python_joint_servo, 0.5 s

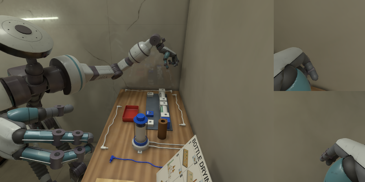R joints 75 34 -4 129 56 -77 96, 686 -140 511, 32 93 -21, 95 -32 1, 119, tips 21 -14 152, 30 130 154, 6 130 155. L joints -6 68 78 95 66 -93 51, 448 857 343, 35 -30 -89, -43 -89 14, 35, tips 22 -15 149, 25 -88 135, 8 -54 93. Torso joints 414. Base. Camera 966 -279 724, -55 71 -44, 80 60 -1
right.servo_j([1.301, 0.585, -0.075, 2.254, 0.970, -1.339, 1.672])
right.gripper.move(0.119)
right.move_thumb(0.021, -0.014, 0.152)
right.move_index(0.030, 0.130, 0.154)
right.move_middle(0.006, 0.130, 0.155)
left.servo_j([-0.099, 1.179, 1.362, 1.664, 1.156, -1.623, 0.896])
left.gripper.move(0.035)
left.move_thumb(0.022, -0.015, 0.149)
left.move_index(0.025, -0.088, 0.135)
left.move_middle(0.008, -0.054, 0.093)
torso.move(0.414)
base.move(0.000, 0.000, 0.000)

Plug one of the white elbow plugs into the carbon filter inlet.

left.servo_j([-0.173, 1.190, 1.256, 1.457, 1.050, -1.437, 0.438])
left.gripper.move(0.014)
left.move_thumb(0.024, -0.033, 0.134)
left.move_index(0.025, -0.082, 0.135)
